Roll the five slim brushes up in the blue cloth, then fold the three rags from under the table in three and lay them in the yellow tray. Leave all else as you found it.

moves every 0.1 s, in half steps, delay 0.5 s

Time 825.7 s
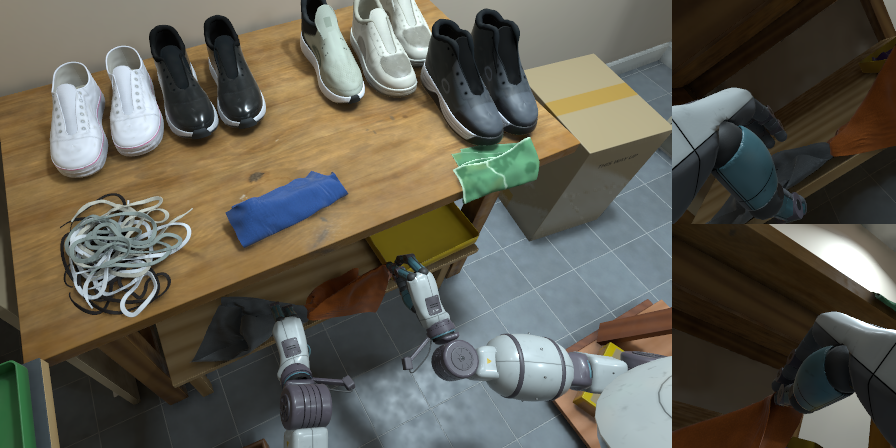C556 R540738380459540582498410543000t519549654i530560654m505562654e678752314 L475761348484588544530547417080t522492653i530392655m506391654e494752190

L488520529498508501500
L489520533500510500500
L488522531499508498500
L490528524499506498500
L494534516
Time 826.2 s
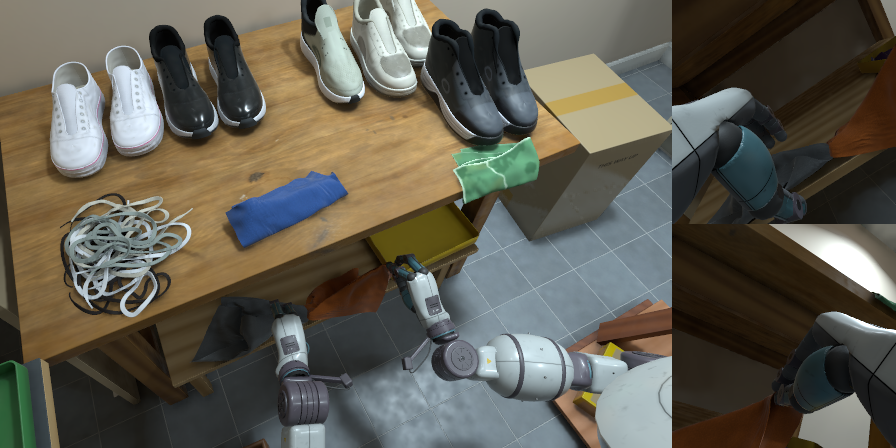C556 R540738380459540582498410543000t519549654i530560654m505562654e678752314 L474763351485589544528546416080t522492653i530392655m506391654e491751192

L498538509
L499538504e504502501
L499532502e502500499
L498522501e504502501
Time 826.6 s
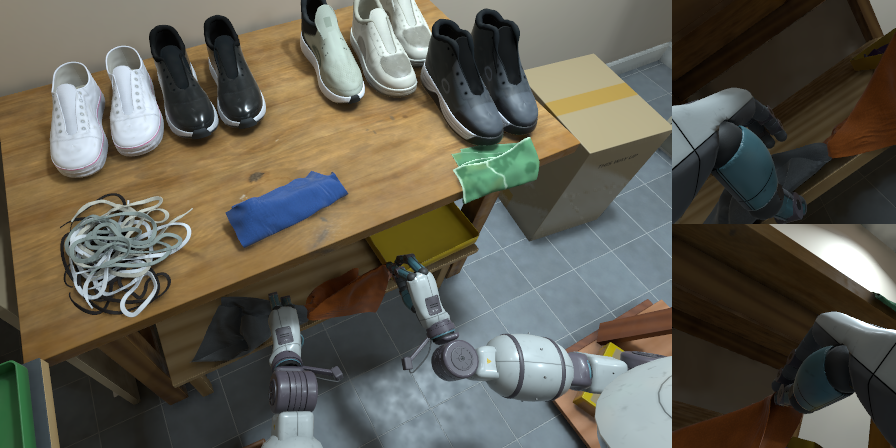C556 R540738380459540582498410543000t519549654i530560654m505562654e678752314 L472767357488589544524546414080t522492653i530392655m506391654e487749196

L502518499e508504500
L500516500e506504500
L500512500e504502501
L500508500e502502501
